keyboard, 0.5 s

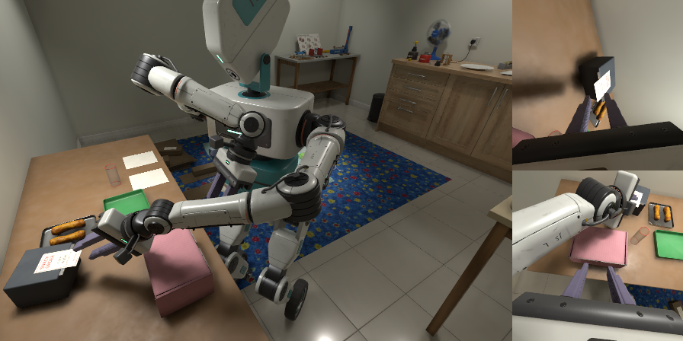R -114 461 516, -43 87 -26, -51 0 86, 45. L -424 526 458, -85 52 9, -53 -84 -14, 33. Base. Camera 622, 0 53 85, 100 -1 0

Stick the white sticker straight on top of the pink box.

L> a29 f6 s7
